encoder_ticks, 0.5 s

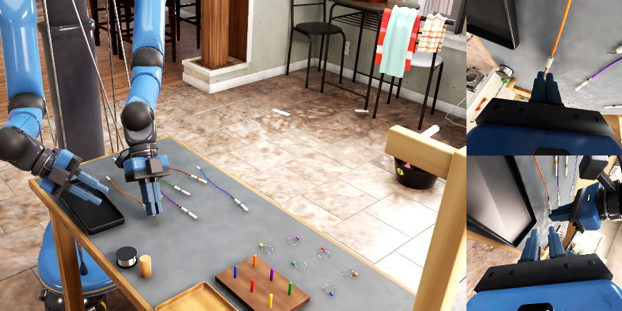R joints 26 13 93 54 -83 -3, 601 -267 74, 59 61 -53, 2 64 77, 20. L joints -36 41 51 -12 -58 41, 679 -172 35, 57 -19 -80, 3 98 -21, 6. Torso joints 624. Camera 1544 -678 719, -67 57 -48, 64 77 3
2340,2190,3107,2665,1103,2019,20,1637,2515,2632,1909,1394,2518,6,624

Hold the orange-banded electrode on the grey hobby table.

2284,2180,3105,2646,1154,2042,20,1686,2446,2734,2084,1458,2479,0,624
